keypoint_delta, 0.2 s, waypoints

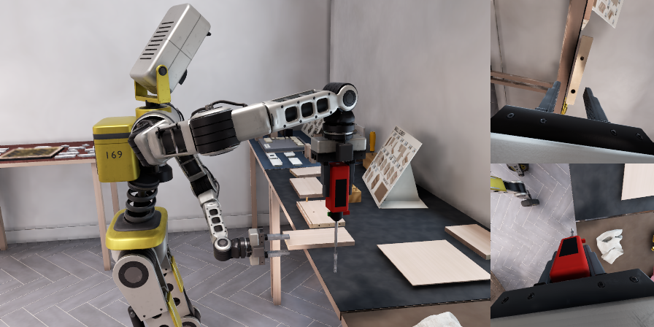R 197 313 935, -1 100 -1, 98 1 19, 42. L 113 626 1320, 100 0 9, 0 -100 0, 44. Base. Camera 1432, -1 25 97, 100 3 0

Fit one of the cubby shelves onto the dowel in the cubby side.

R500499501508499501489499498 L538500504500500500500500500 B500500500
